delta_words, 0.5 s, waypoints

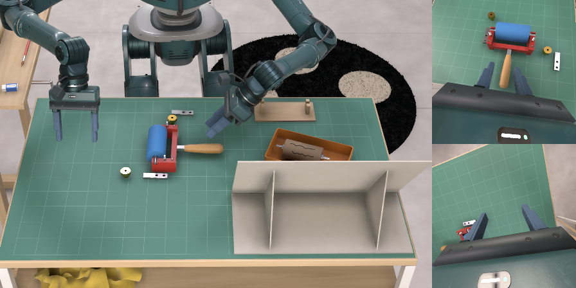R -315 1182 1262, 0 93 -37, -100 1 4, 74. L 7 1251 1372, -68 72 -14, 0 18 98, 42. Base. Camera 1344, 1 69 72, 100 -2 0

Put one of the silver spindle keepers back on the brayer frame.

L left 3 down 74 away 1 tipaway 0 B500500500
